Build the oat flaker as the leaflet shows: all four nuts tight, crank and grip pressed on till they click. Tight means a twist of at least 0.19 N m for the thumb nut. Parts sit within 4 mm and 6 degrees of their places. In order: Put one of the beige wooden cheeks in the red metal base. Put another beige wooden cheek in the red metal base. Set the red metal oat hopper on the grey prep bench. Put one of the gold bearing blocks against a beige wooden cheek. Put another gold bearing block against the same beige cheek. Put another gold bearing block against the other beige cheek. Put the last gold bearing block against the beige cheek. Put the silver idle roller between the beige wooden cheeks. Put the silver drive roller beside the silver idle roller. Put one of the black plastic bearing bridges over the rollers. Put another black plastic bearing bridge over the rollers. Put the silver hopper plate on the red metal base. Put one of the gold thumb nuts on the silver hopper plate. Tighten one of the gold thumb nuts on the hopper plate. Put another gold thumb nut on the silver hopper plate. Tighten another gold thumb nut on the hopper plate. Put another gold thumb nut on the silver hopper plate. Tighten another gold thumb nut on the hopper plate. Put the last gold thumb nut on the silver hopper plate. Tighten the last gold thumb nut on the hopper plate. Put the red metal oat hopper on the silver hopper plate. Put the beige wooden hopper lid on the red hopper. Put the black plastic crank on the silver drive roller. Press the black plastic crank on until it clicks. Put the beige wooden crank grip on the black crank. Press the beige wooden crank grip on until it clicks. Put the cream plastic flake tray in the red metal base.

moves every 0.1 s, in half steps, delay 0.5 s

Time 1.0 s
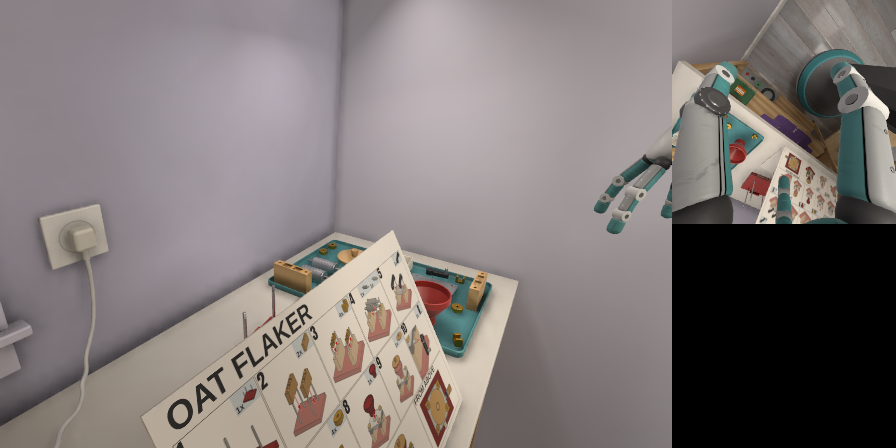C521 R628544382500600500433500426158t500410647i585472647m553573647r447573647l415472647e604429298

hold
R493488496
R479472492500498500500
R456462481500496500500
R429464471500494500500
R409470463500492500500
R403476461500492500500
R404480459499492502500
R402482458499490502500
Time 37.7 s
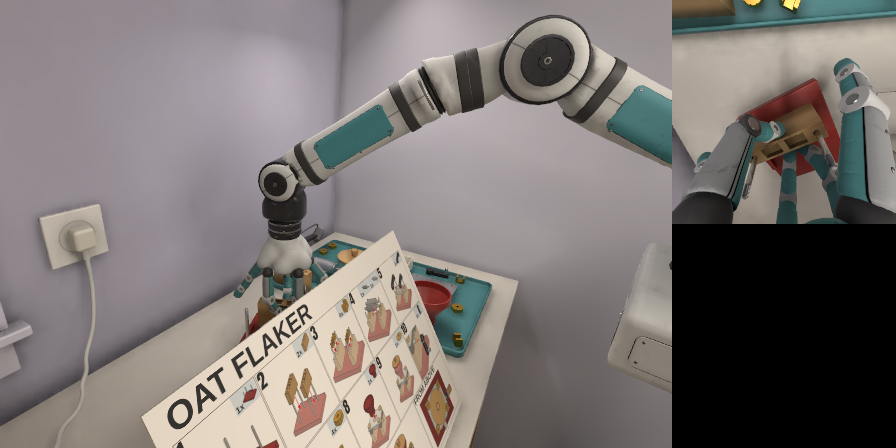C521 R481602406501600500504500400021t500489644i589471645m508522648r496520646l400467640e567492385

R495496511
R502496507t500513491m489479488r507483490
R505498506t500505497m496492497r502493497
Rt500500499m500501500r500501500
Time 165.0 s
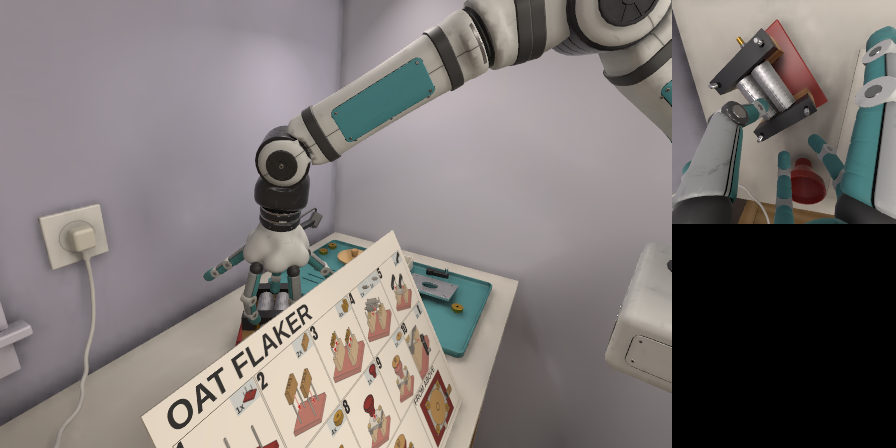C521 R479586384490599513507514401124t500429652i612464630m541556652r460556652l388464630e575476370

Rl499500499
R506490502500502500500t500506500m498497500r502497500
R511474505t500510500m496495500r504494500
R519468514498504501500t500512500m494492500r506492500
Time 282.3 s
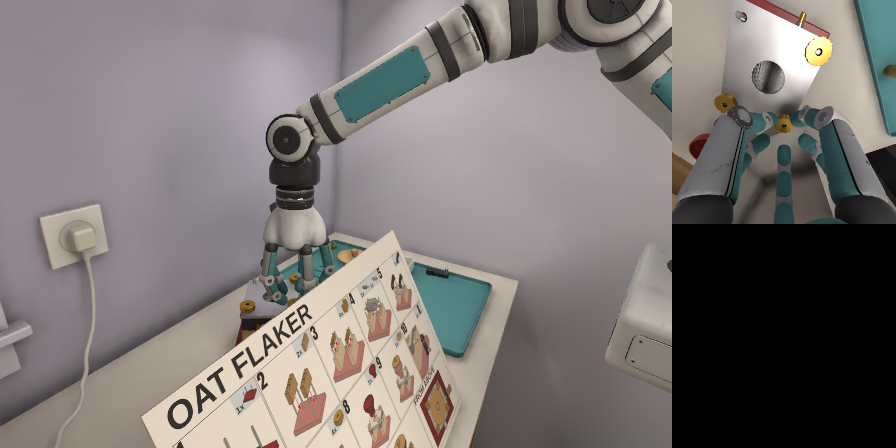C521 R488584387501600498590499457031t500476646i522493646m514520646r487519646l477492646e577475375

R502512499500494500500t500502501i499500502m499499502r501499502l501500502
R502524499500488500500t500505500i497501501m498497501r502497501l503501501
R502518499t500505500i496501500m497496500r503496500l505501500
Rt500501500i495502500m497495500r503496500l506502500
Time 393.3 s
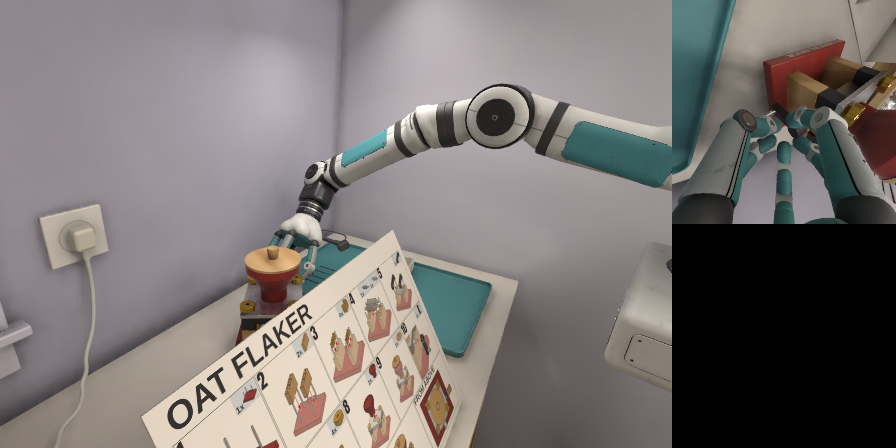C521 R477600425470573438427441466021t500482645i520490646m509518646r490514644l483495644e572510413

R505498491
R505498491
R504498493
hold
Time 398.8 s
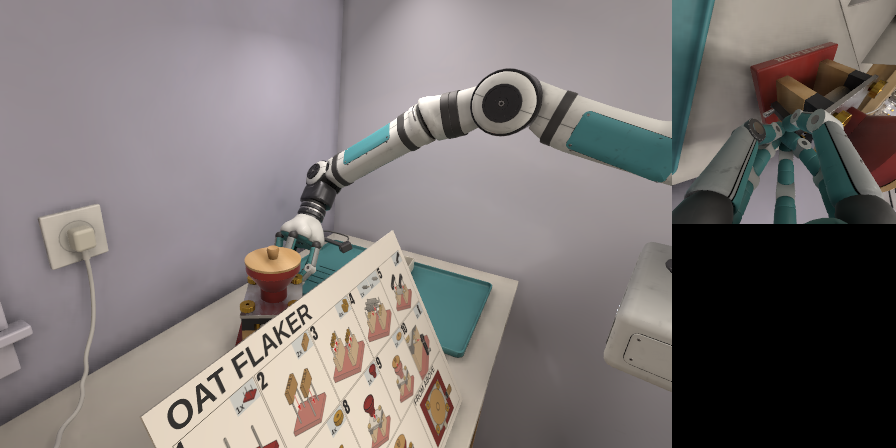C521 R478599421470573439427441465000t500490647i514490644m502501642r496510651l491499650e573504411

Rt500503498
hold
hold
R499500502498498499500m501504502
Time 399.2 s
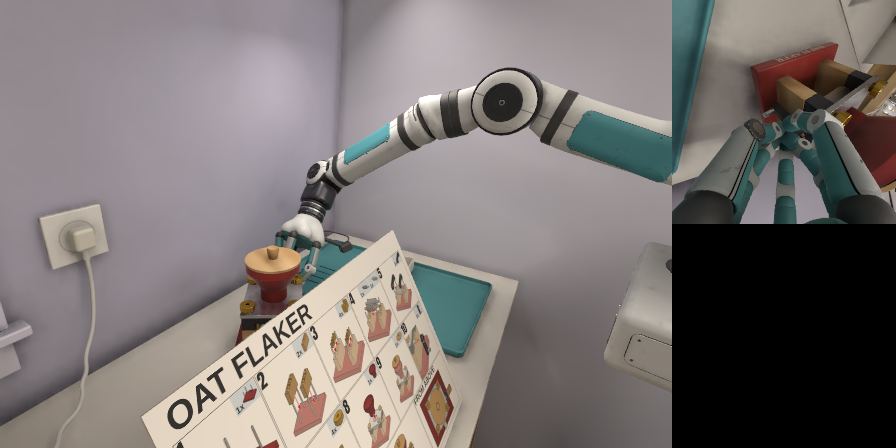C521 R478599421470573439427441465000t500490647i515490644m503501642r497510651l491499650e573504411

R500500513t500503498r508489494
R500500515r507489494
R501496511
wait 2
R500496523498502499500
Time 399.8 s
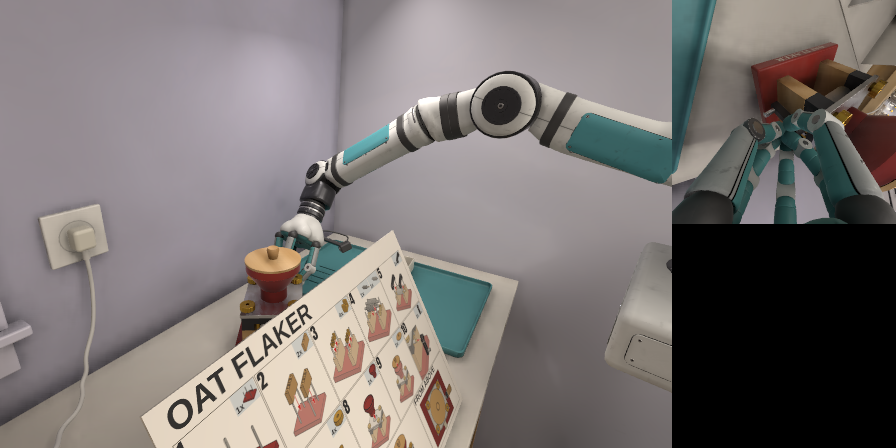C521 R478599422471573438427441465001t500490646i518492645m505502643r498510651l491499650e573507411

R501494546496508499500
R522488552483524493500
R546478543468540487500
R562480524459546482500t500498500i500501501m501506503r503493496l502502500
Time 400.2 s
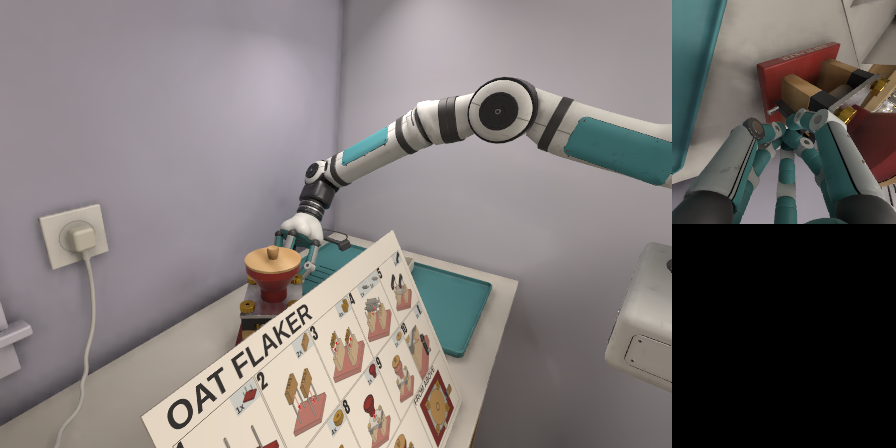C521 R478599424471573438427441465001t500490646i519492646m505502643r499510651l491500649e573508412

R565488506456546479500t500493500i495502501m504510503r502496498l498501500
R559494496453544476500t500491500i498501501m506513504r495506498l489498498
R556496495453544476500t500490500i501500500m507514503r495507496l485496497
R556498495453544476500t500490500i506498499m506514502r494508495l484495498
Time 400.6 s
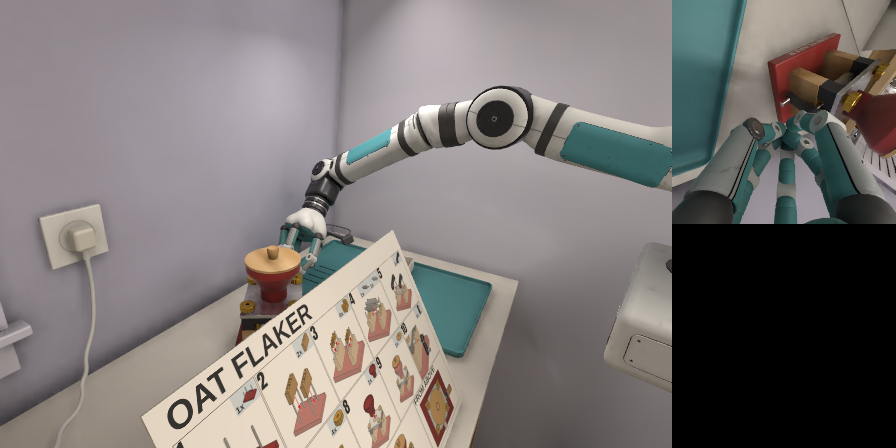C521 R481597433464567435420442485001t500490646i517494645m505502643r499510651l491500649e576509418

R554496493453542476500t500490500i510497500m506511500r491509497l487495499
R552498492453542476500t500490501i511497501m506510501r490509500l489495500
R550500492453542476500t500490501i512496501m507510501r490509501l490495500
R549500489452542478500t500490500i511496500m507510500r491510500l490495500
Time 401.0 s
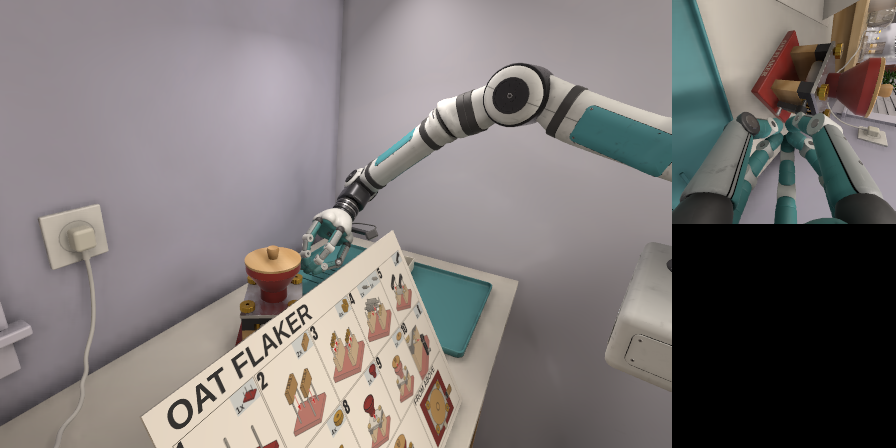C521 R495595433449549430415463536019t500480646i517494646m511513646r496514648l482498647e584500422

R549500489452542478500i509497500m505507500r493508500l492496500
R547498489450540477500r495505500
R547498489450540477500l498499500
R547498489450540477500
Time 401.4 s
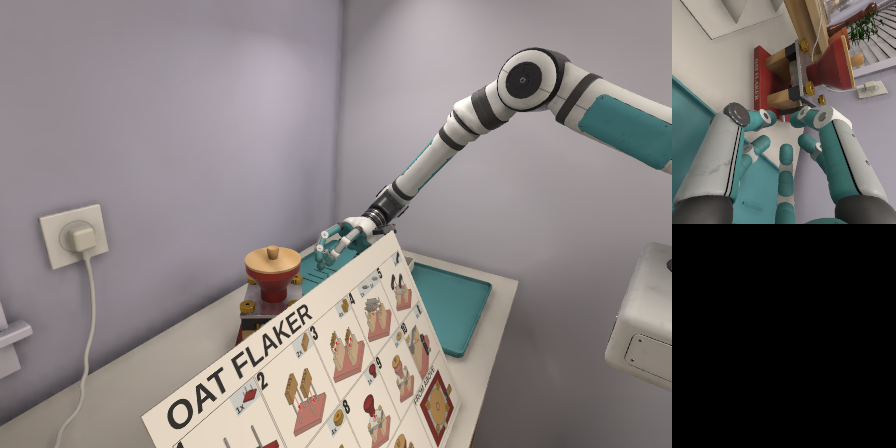C521 R504594432436537433426492567043t500469647i527491647m518524647r486523647l470493647e590494424

R549500489450540477500r499500500
R550500487452540480500r499500500l501499500
R550500485452540480500r499500500
R550498485449542481500
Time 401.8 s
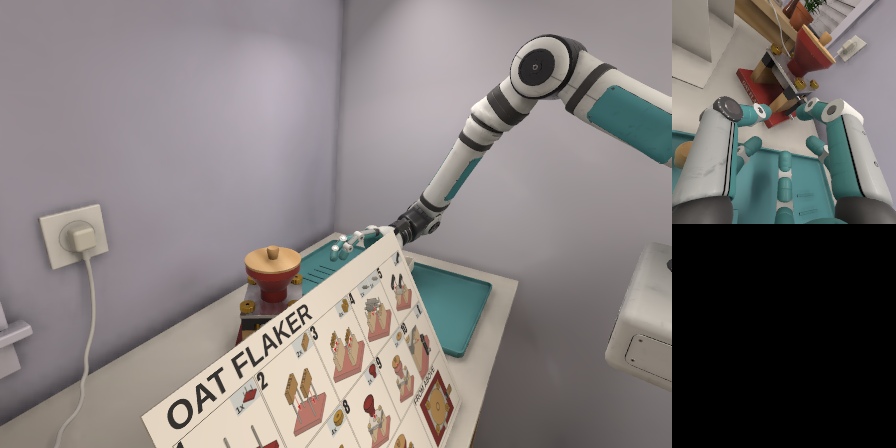C521 R514594430420525446456536582059t500462646i536488647m522531647r479530647l463489647e595489425

R552498486449542481500
R554500485451542482500
R557500483451542482500
R562502481451542484500
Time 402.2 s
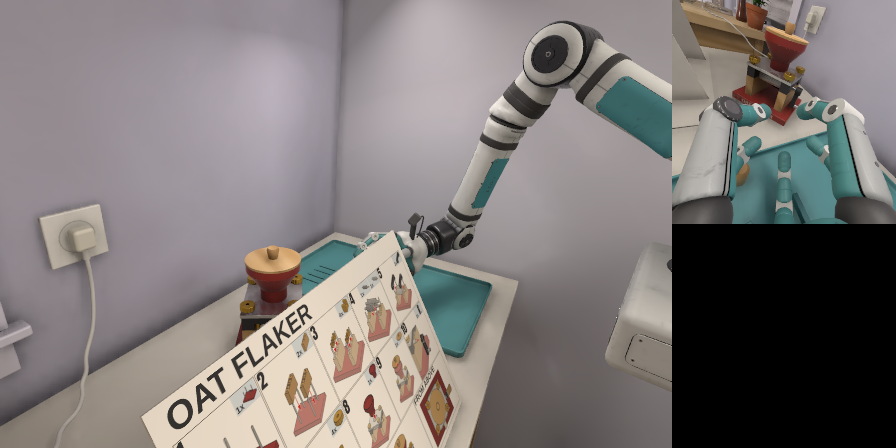C521 R523594428411522461484566574060t500462646i536488647m522531647r478530647l464488647e600484425

R564502481453542484500
R564510479454542485500
R554518478458538486500
R519520485472524490500
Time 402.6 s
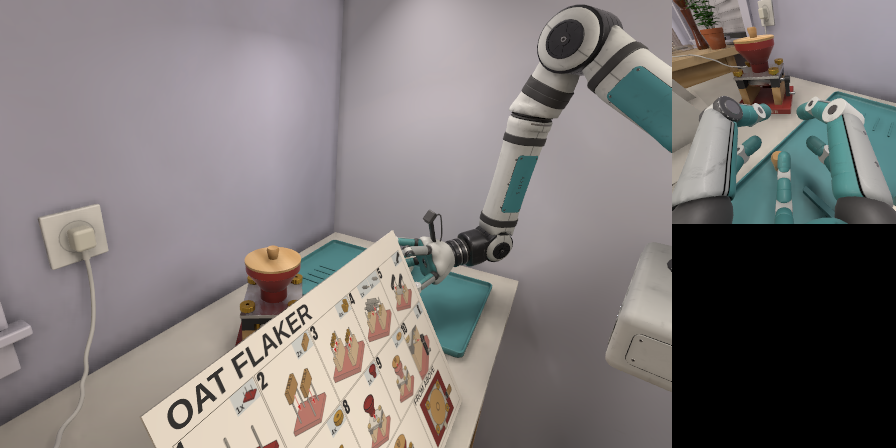C521 R534594425405525482515588544060t500462646i536488647m522531647r478530647l464488647e604479423

R485518494487508496500
R480512498
hold
hold
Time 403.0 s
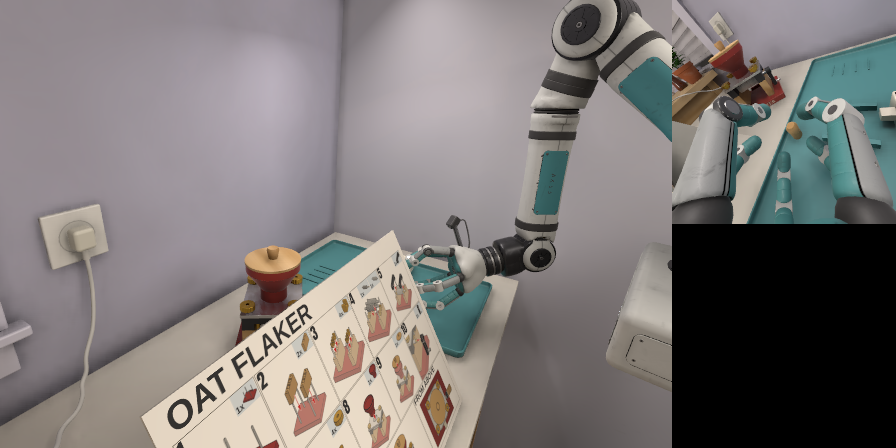C521 R548598421406534503534594501060t500462646i536488647m522531647r478530647l464488647e607475421

hold
R485504500
R470510502
R461514499
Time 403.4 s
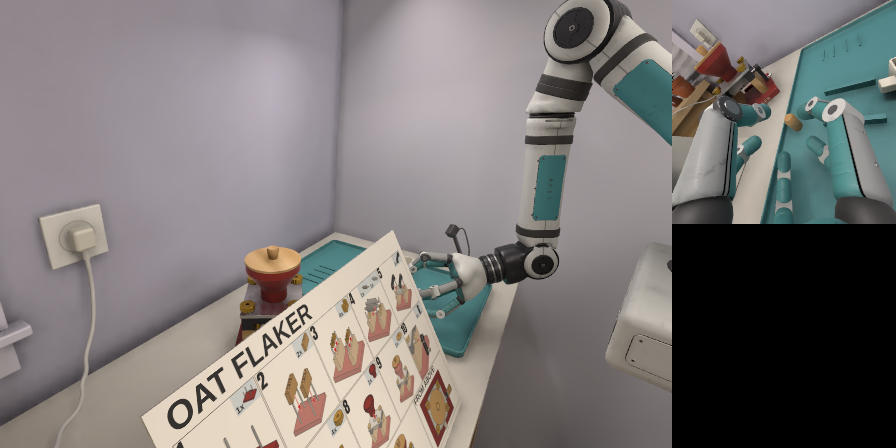C521 R545600421406535503535594498060t500462646i536488647m522531647r478530647l464488647e603477420

R459514498
R458514500502502501500
R460514501t500501500i498501500m499499500r501498500l502501500
R465512500t500504500i495502500m497496500r503495500l506502500
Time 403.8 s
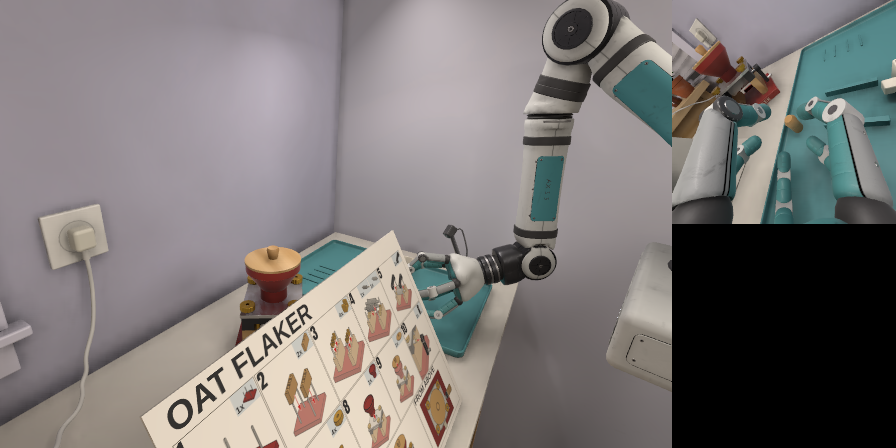C521 R542601421406535503535594498060t500462646i536488647m522531647r478530647l464488647e600478420

R473508500t500508500i491503500m495493500r505493500l509503500
R487504502t500510501i490503500m494491500r506491500l511504500
R498500501t500511501i489503500m493491500r506491500
Rt500505500i494502500m499500500r501500500l506502500
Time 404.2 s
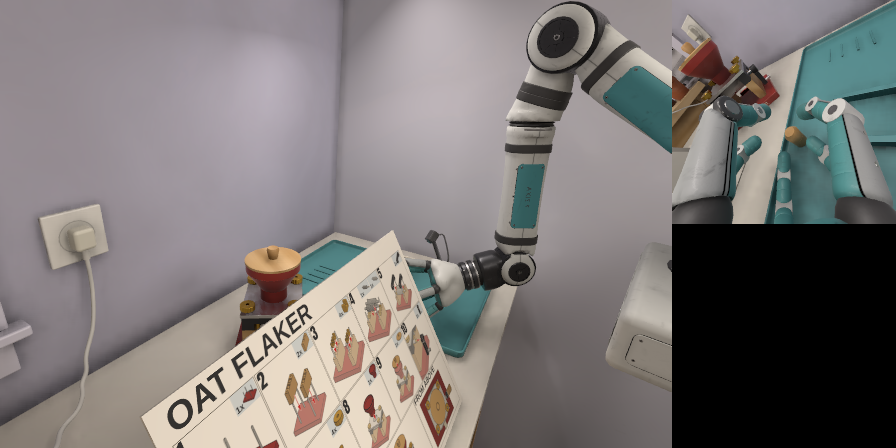C521 R531605421406534504534594499059t500462646i535489647m522530647r478530647l465488647e593481417

Rt500505499i495502499m500503499l504501499
Ri497501498m495496498r505496498l504501498
R504498499t500504498i495502497m493492497r507492497l506502497
hold
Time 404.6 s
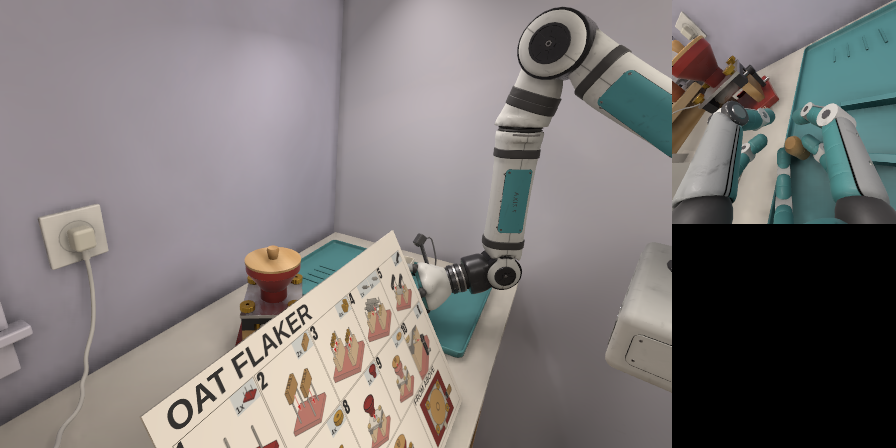C521 R528606421406534504534594499038t500474647i524492647m518522647r482521648l475492647e591483416

hold
R504498501
hold
Rr506499498
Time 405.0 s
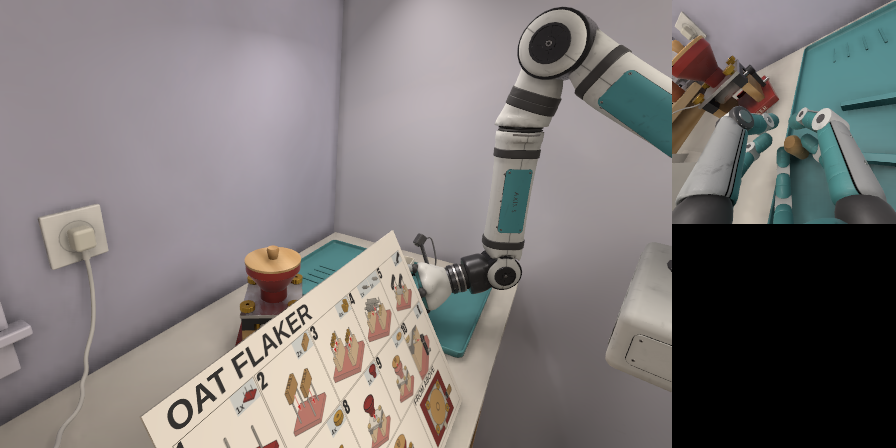C521 R528606421406535504535594499033t500478645i520494645m517519646r483518647l481494645e591483416

hold
R502496501502498501500
R500480500506496502500r506499498
R496466501511492505500
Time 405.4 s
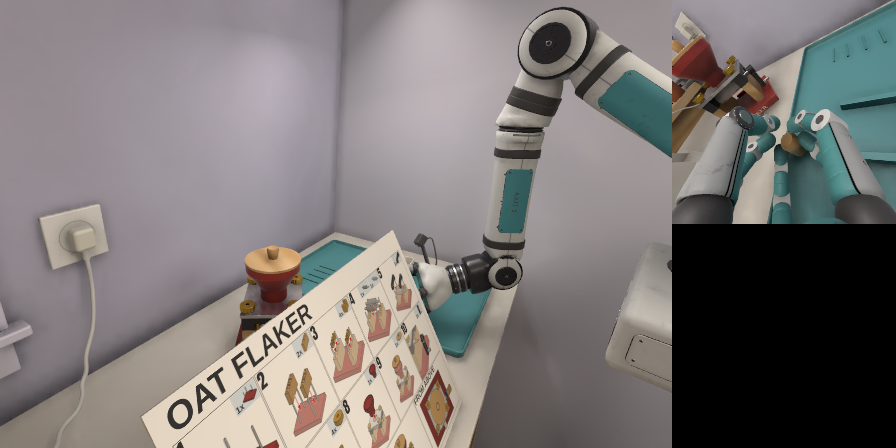C521 R529606421406535504534594499030t500479645i518494644m517517646r483516646l483494644e591483416

R486468504526480510500
R478482510544466515500
R474490511551460519500
R474492511553460520500
R474494509553462520500
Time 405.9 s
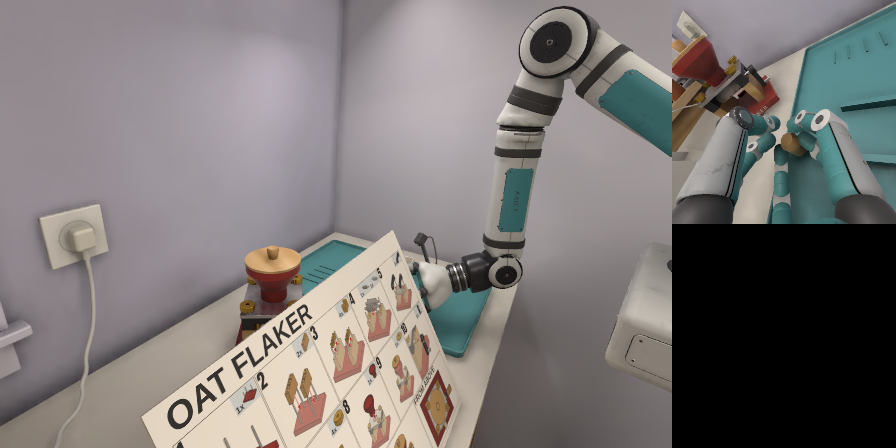C521 R528604421406534503534594502030t500479645i518494644m518517646r483516646l483494644e592480415

R474494511553462520500
R472494511552462521500
R471494512552462521500
R474496511555462520500
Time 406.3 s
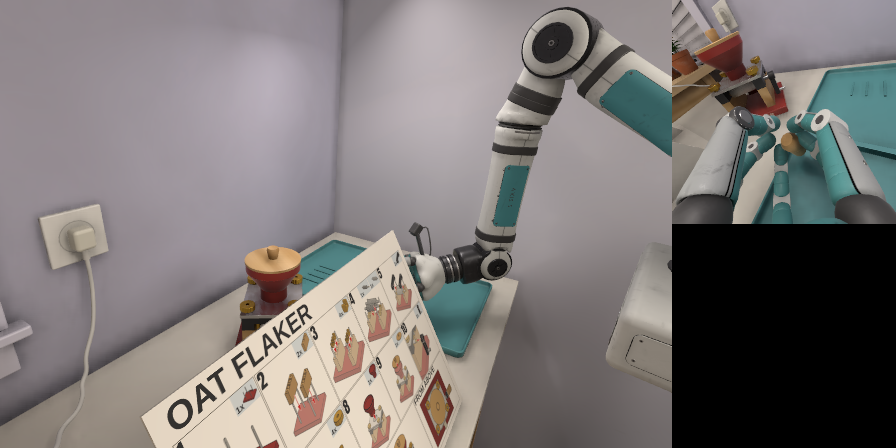C521 R522600423404523487515589543030t500479645i518494644m518517646r483516646l483494644e593485420

R474496511554462522500
R472496511552462521500
R471496512552464523500
R472498511551464525500
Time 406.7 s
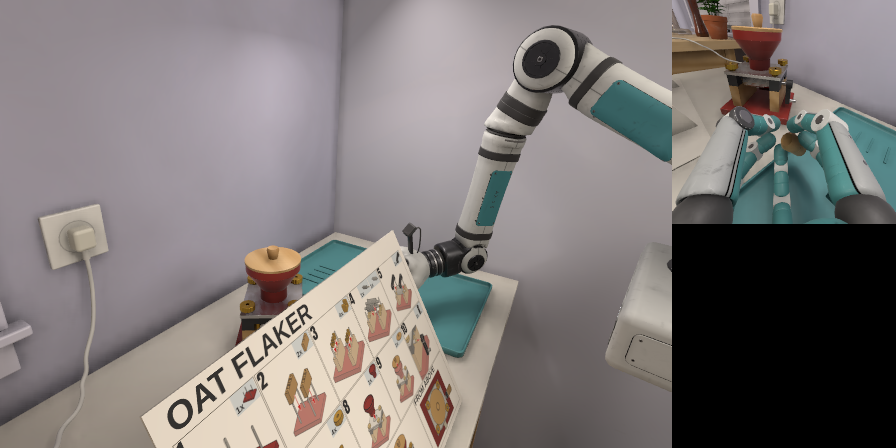C521 R517599424406518470490569572030t500479645i518494644m518517646r483516646l483494644e593490424

R472498511551464525500
R472498511551464525500
R472498511550464527500
R474500509550464529500
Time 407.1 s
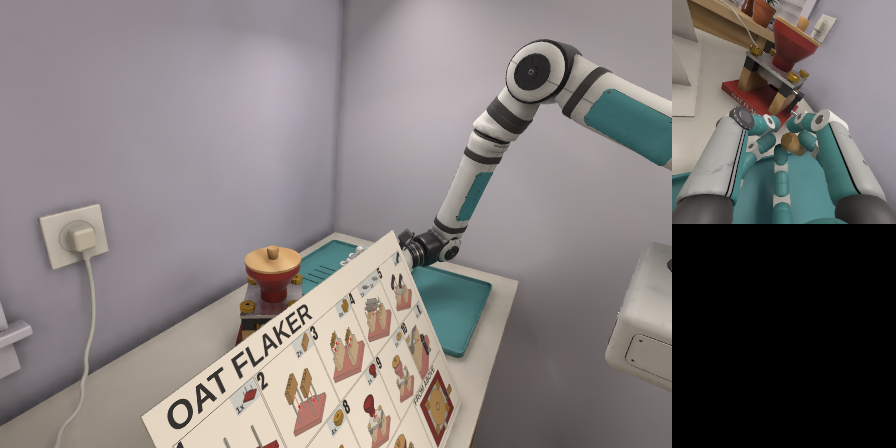C521 R510598427416520450455527585030t500479645i518494644m518517646r483516646l483494644e591494425

R474500509550464529500
R472500509550462529500
R472502509550462529500
R472502509548462529500
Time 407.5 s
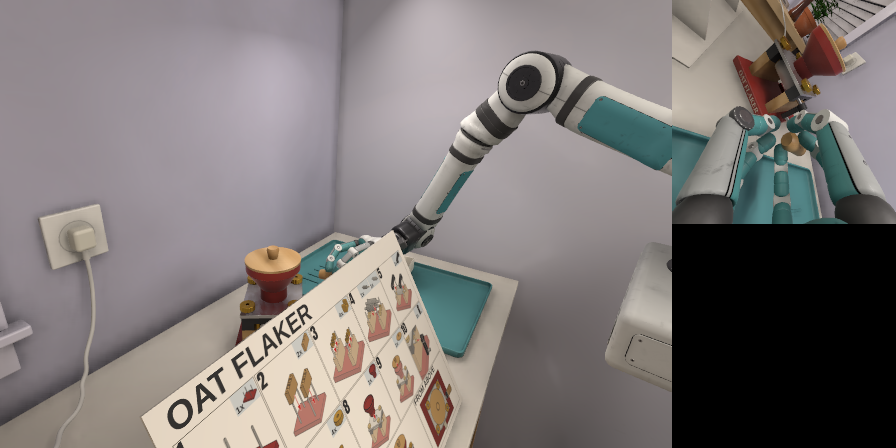C521 R504599428426525438434491575030t500479645i518494644m518517646r483516646l483494644e589499426

R472504509548460527500
R473504507547458526500
R473504507546458528500
R475504507544456527500
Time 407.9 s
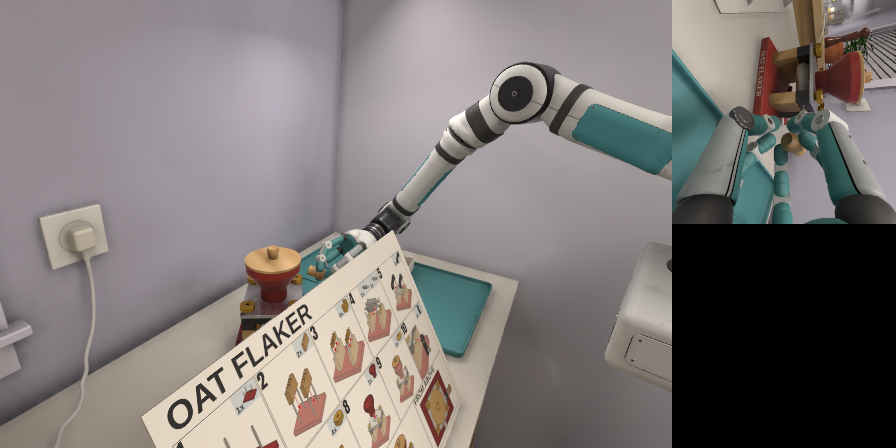C521 R499600430438535429424452543030t500479645i518494644m518517646r483516646l483494644e585503425

R474504505544456527500
R474506503543456525500
R474506505543454525500
R476508505543452523500
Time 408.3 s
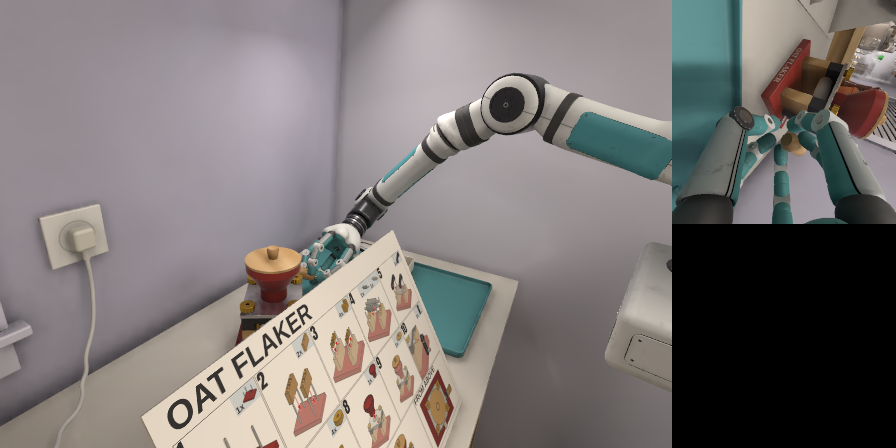C521 R493602432452549427430429499030t500479645i518494644m518517646r483516646l483494644e581508423

R476508503543452523500
R475508501543452523500
R475508501543452523500
R477508502541454522500
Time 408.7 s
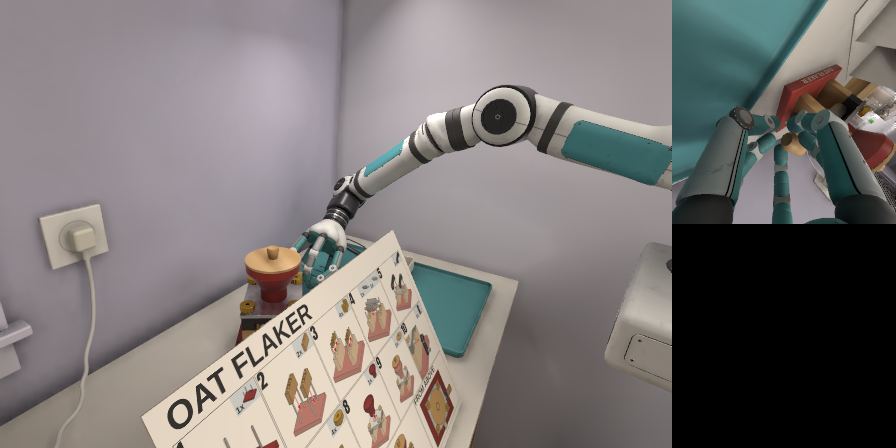C521 R487604433465564432453425454030t500479645i518494644m518517646r483516646l483494644e577512420

R480508496536456519500
R486510492527468514500
R491510489518480509500
R498506493509490505500
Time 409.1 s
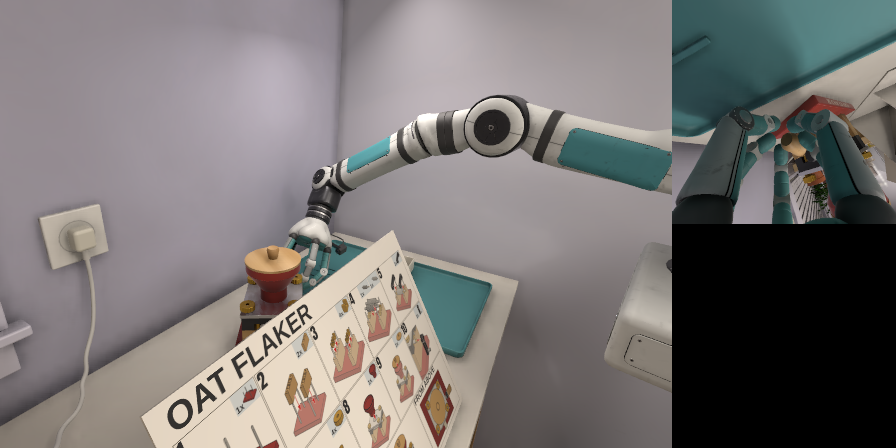C521 R481606434475579444488440421030t500479645i518494644m518517646r483516646l483494644e572515415

hold
hold
hold
hold
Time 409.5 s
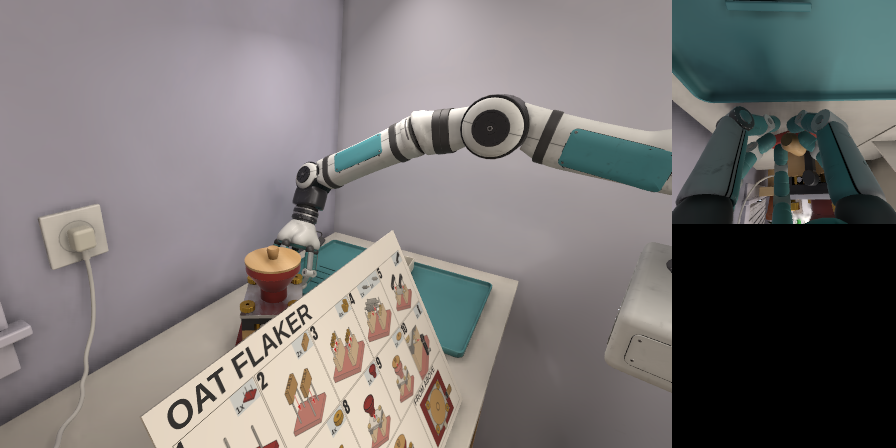C521 R477610434479588458520462410030t500479645i518494644m518517646r483516646l483494644e570513411

hold
R502496501
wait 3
R504496499500500494500
R504496499499498481500
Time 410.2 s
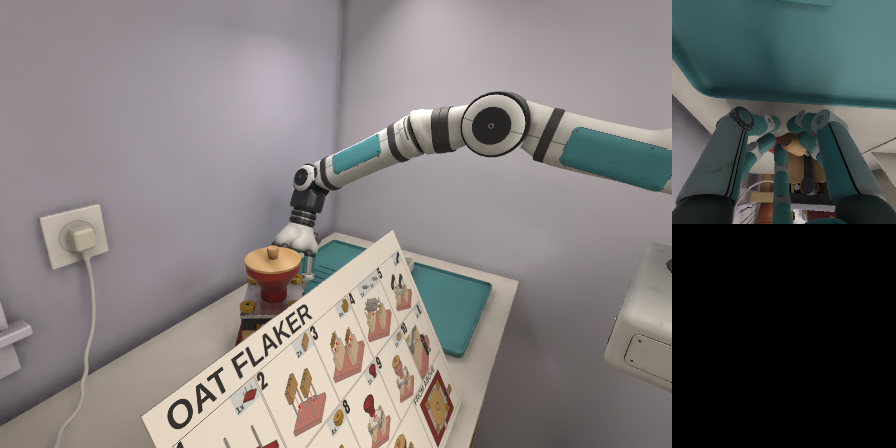C521 R476610433479589459522463410030t500479645i518494644m518517646r483516646l483494644e570513410

R505496497500496479500
R506498495
R507496492
R505496489
R503496488
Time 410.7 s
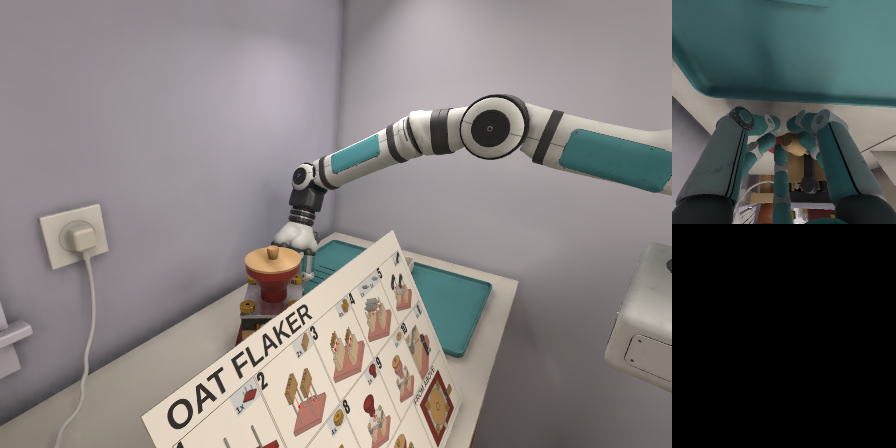C521 R477610433487590459519461410030t500479645i518494644m518517646r483516646l483494644e569518410

R503498490
R505498491
R505498491
R503496488
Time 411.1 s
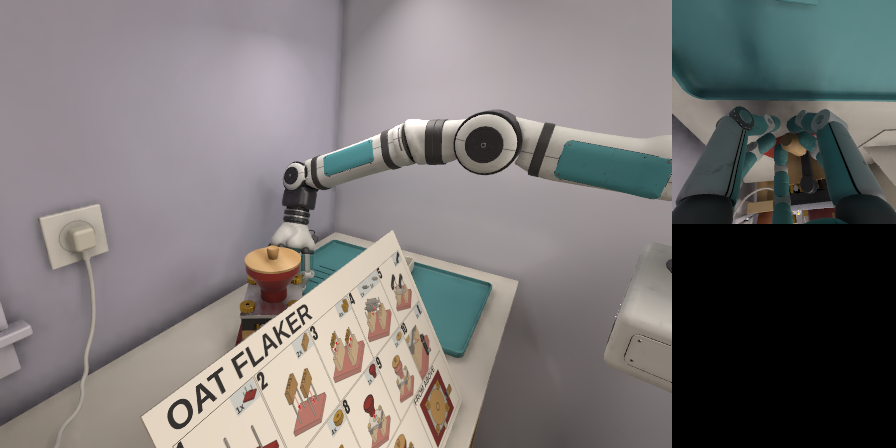C521 R477610432490590459519461410030t500479645i518494644m518517646r483516646l483494644e568520409

R503496488
R504496493
hold
hold
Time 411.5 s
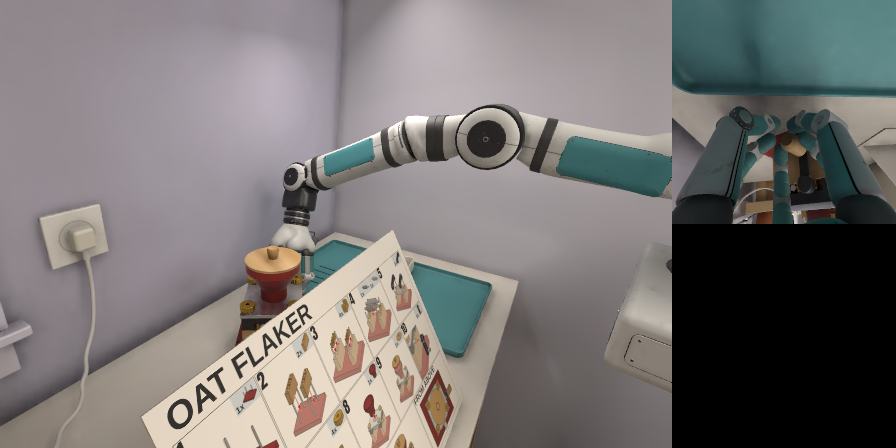C521 R478610430490590459519461410030t500479645i518494644m518517646r483516646l483494644e568517408

hold
Rt500499500i501499500m496500498r504500498l498500500
Rt500493502i507497502m499504500r500505500l492498502
Rt500487502i514495503m503510501r496510501l486495503
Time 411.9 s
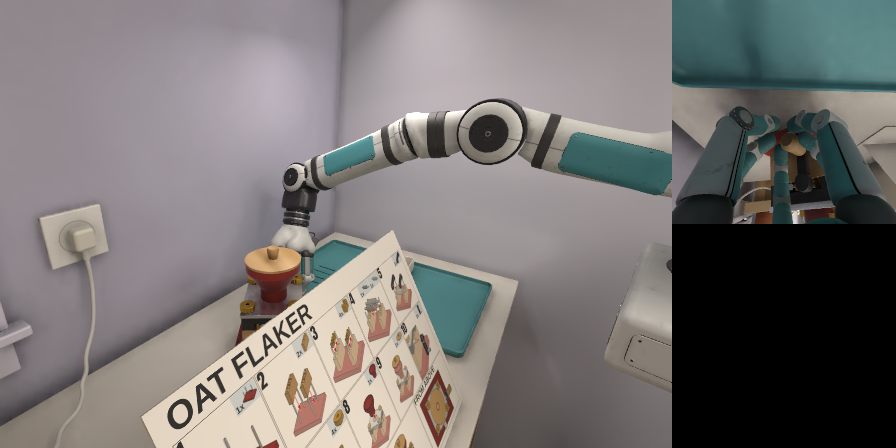C521 R478610428490590459519461410030t500479645i518494644m518517646r483516646l483494644e568516408

Rt500487501i515495502m504511501r495512501l485495502
Rm503510501r496511501
Rt500496500m502505500r499506500
hold
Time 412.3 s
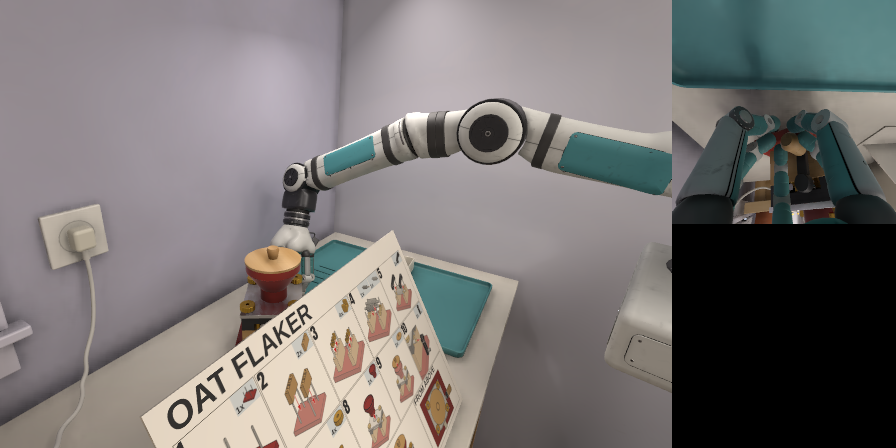C521 R478610428490590459519461410032t500477645i519494644m518518645r483516645l481494644e568516408

hold
R503496505
R502494513
R501492519t500503500i497501500m498497500r501498500l503501500
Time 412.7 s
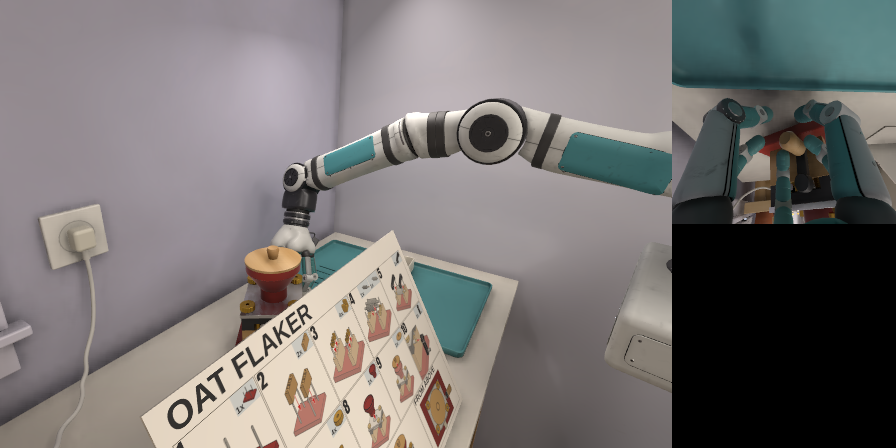C521 R478610428490590459519461410055t500465646i534489646m521529647r479529646l467489647e568516408

R500492521t500505500i496502500m497496500r502497500l505501500
R502494515i496502500r502497500
R502496507t500505500i496502500m497496500r502497500l505501500
Rt500504500i496501500m497496500r502497500l505502500
Rt500504500i495501500m497496500r502497500l505502500
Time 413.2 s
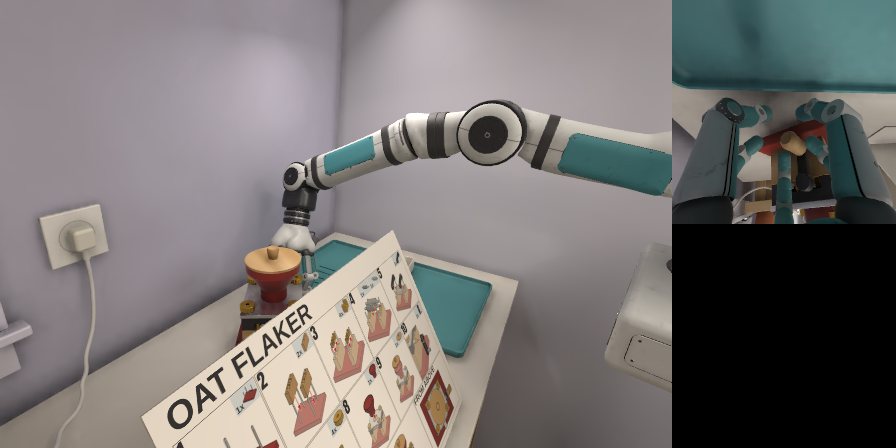C521 R478609430490590459519461410056t500464646i534489646m521529646r479529646l466489647e568518409

R502498499t500504500i495501500m497496500r502497500l505502500
Rt500504500i495501500m497496500r502497500l505502500
R505498497t500504500i495502500m497496500r502497500l505502500
Rt500504500i495502500m497496500r502496500l505502500
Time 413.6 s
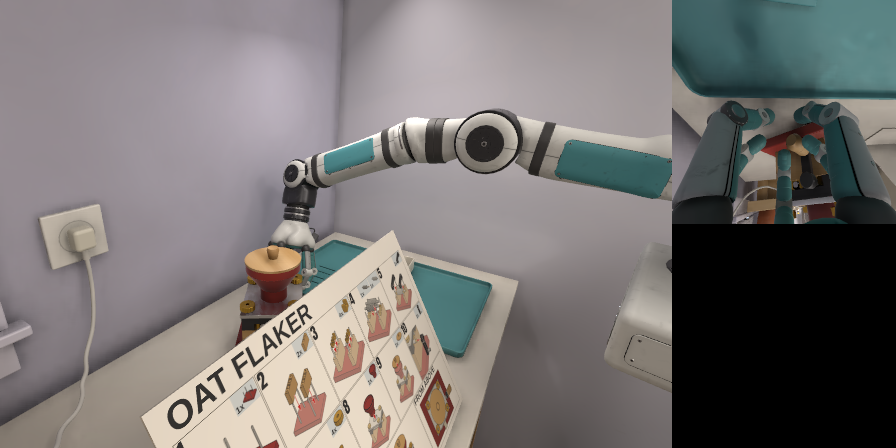C521 R477608433490590459519461410046t500470646i530491646m518525647r481526646l471490647e568520410

Rt500504500i495502500m497496500r500501500l505502500
Rt500504500i495502500m496496500l505502500
Rt500505500i495502500m496496500l505502500
Rt500504500i495502500m496496500r500501500l506502500
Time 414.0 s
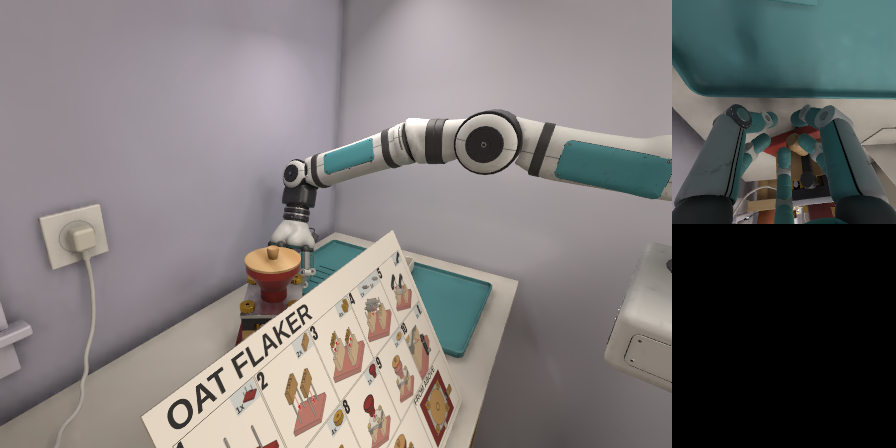C521 R477609433490590459519461410036t500475646i524492647m515520647r483523646l477492647e568520410

Rt500505500i495502500m496495500l506501500
Rt500505500i495502499m496495499l506502499
R502500499t500505500i494502499m496495499l506502499
Rt500505500i495501500m496495500l506502500
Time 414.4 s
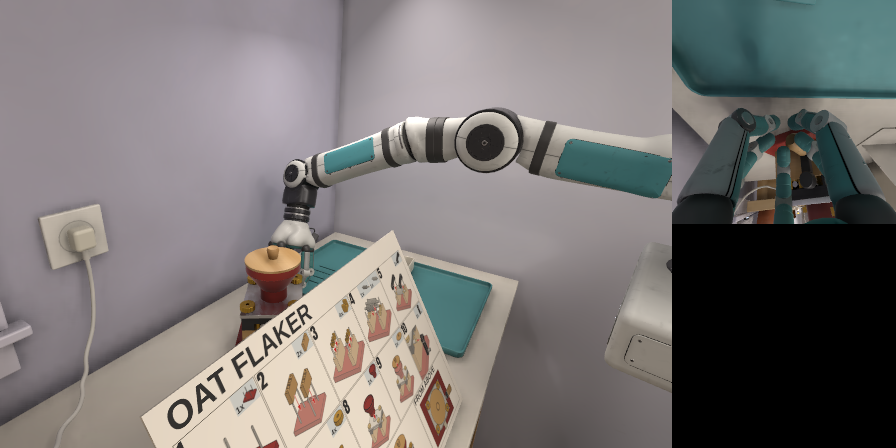C521 R477609433490590459519461410029t500481646i518494647m512515647r483523647l483495647e568520410

R504498499t500505500i495501500m496496500l505501501
Rt500505500i495502500m496494501l507502502
Rt500506499i493503501m496494501
Rt500506499i492503501m497494500
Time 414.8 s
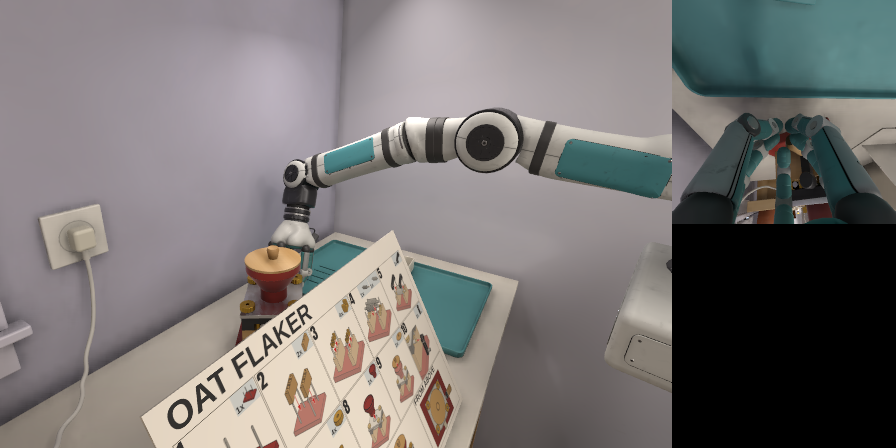C521 R477609433490590459519461410021t500487647i512496646m508510647r483523647l489497647e568520410

Rt500507496i491503494m494490496r504495498l511502495
R502498499t500507496
R503498497t500507496i491502492r504495498
R505498491i491502494
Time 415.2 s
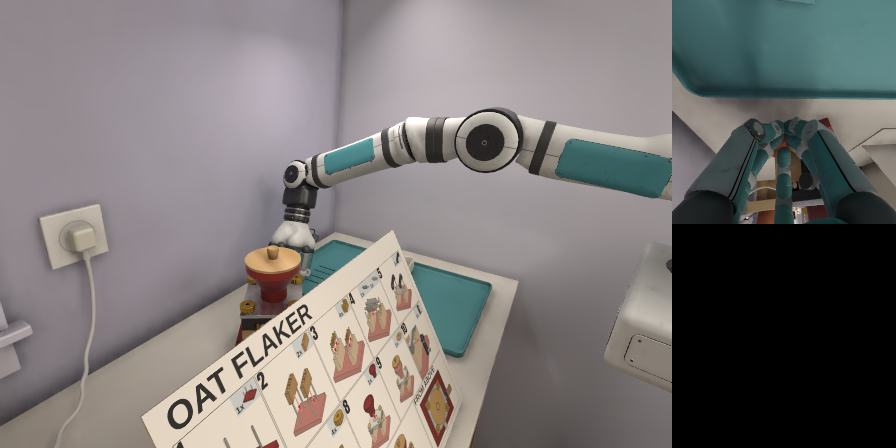C521 R478609432490590459519461410017t500489648i511497648m505508649r483523647l491499651e568519410

R503496488i492502495l509500496
R504496487r501499500
R504498485
R505498483i492503495m496492496l508500496
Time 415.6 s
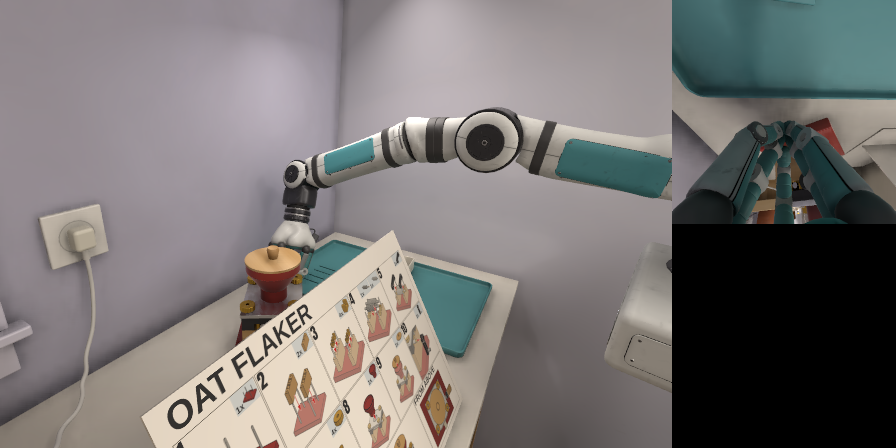C521 R478609432490590459519461410012t500491648i510498648m503508651r486519645l494501650e568519409

R504500480t500506496m496494496
R504500480i492504495
R504500478t500506496i492505495
R505500476i492506495m495497498l508500497
